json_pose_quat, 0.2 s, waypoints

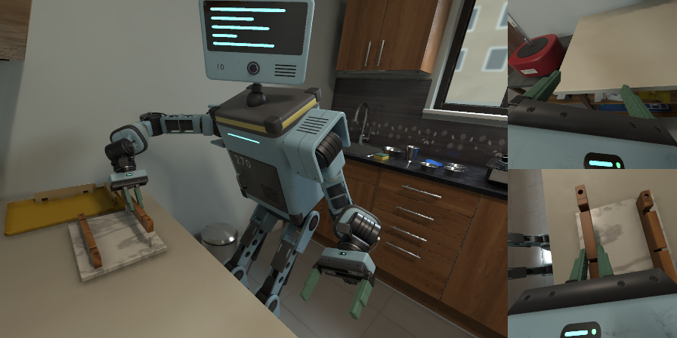R 490 -141 904, 1 62 -78, 100 -2 0, 18. L 308 471 890, 90 15 -41, -4 -91 -42, 110. Base. Camera 710 636 1300, -66 -69 -31, -74 67 7
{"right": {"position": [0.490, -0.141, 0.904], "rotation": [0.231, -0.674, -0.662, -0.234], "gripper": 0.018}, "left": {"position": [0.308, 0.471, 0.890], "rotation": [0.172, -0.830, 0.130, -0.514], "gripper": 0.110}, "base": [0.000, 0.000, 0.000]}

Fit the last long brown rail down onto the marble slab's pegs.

{"right": {"position": [0.490, -0.141, 0.901], "rotation": [0.230, -0.675, -0.661, -0.234], "gripper": 0.008}}
